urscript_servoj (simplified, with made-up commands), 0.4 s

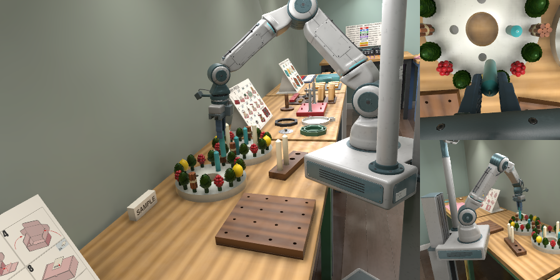R joints -16 34 42 101 -31 52 36, 421 380 208, 7 4 -100, 58 -82 1, 19. Torso joints 613. Base. Camera -548 968 559, 83 -46 -31, -52 -85 -12
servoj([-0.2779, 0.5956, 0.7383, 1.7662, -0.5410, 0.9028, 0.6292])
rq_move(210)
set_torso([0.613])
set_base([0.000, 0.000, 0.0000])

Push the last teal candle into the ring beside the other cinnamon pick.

servoj([-0.4873, 0.7675, 0.6895, 1.4639, -0.5844, 1.0312, 0.6474])
rq_move(255)
set_base([0.000, 0.000, -0.0001])
